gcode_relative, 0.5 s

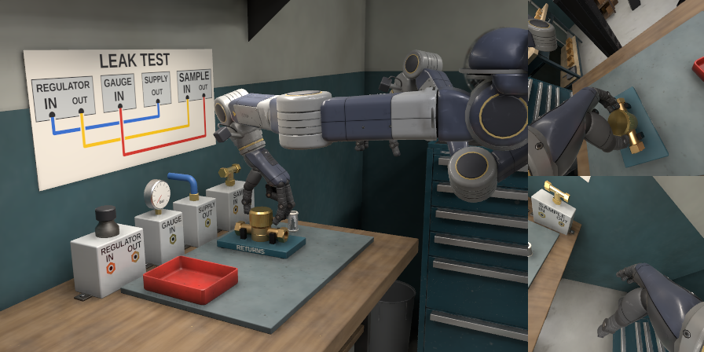R 549 -86 185, 0 0 -100, 100 0 0, 96, tips 15 -12 123, 21 106 124, 4 106 125, -13 107 122, -28 104 102. L 562 283 89, 18 9 -98, 86 46 21, 54, tips 16 -11 124, 23 -81 126, 6 -80 125, -10 -40 66, -22 -39 60. Base. Camera -306 997 427, 75 -62 -22, -64 -77 -2

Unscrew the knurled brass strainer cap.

T2 G91 G1 X0.3 Y-0.3 Z0.3 A-0.4 B0.2 C0.5 S46.2
T2 M100 (thumb) 0.1 2.2 0.0
T2 M100 (index) 0.0 9.1 0.0
T2 M100 (middle) -0.1 8.0 0.0
